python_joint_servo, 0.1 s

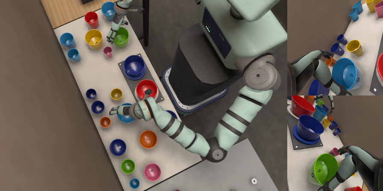R joints 94 98 -101 134 -133 39 -142, 432 -269 93, 0 0 -100, 89 45 0, 81, tips 13 -21 98, 18 100 98, 4 100 99. L joints 65 46 -47 104 75 -86 62, 564 93 94, 0 0 -100, -89 45 0, 81, tips 13 24 95, 18 -103 96, 3 -103 97. Torso joints 199. Base. Camera 546 258 1050, -9 -20 -98, -90 44 -1
right.servo_j([1.632, 1.719, -1.769, 2.344, -2.325, 0.686, -2.485])
right.gripper.move(0.081)
right.move_thumb(0.013, -0.021, 0.098)
right.move_index(0.018, 0.100, 0.098)
right.move_middle(0.004, 0.100, 0.099)
left.servo_j([1.142, 0.801, -0.827, 1.807, 1.316, -1.507, 1.081])
left.gripper.move(0.081)
left.move_thumb(0.013, 0.024, 0.095)
left.move_index(0.018, -0.103, 0.096)
left.move_middle(0.003, -0.103, 0.097)
torso.move(0.199)
base.move(0.000, 0.000, 0.000)

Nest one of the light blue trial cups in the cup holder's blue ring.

left.servo_j([1.121, 0.795, -0.832, 1.803, 1.289, -1.486, 1.072])
left.move_thumb(0.012, 0.020, 0.098)
left.move_index(0.018, -0.098, 0.100)
left.move_middle(0.003, -0.098, 0.101)
